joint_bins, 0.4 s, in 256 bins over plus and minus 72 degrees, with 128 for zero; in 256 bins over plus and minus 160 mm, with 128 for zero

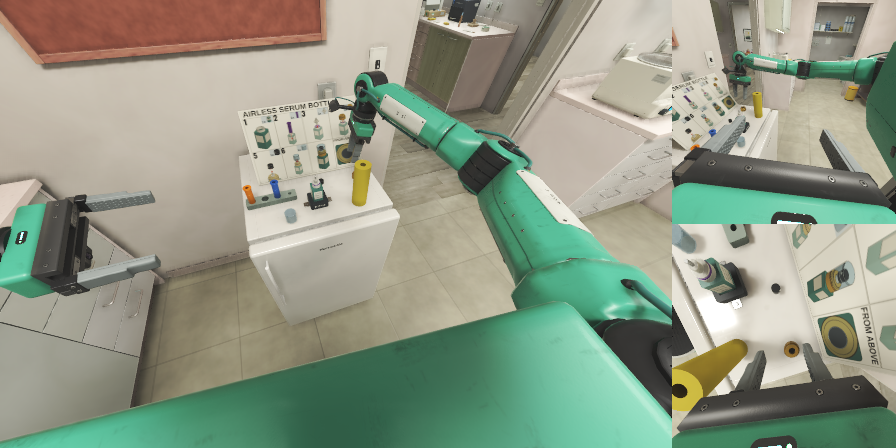R joints 79 27 -67 60 -100 92 -57, 770 -216 884, 4 18 -98, 100 -5 3, 54. L joints 0 60 19 140 123 -54 140, 384 209 1069, 26 -95 -19, -96 -24 -12, 110. Torso joints 537. Base. Camera 129 -16 1323, 62 -14 -77, -22 -98 0

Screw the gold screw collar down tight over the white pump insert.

127 122 119 114 121 126 103 133 128 128 128 128 128 128 128 255 128 128 128 128
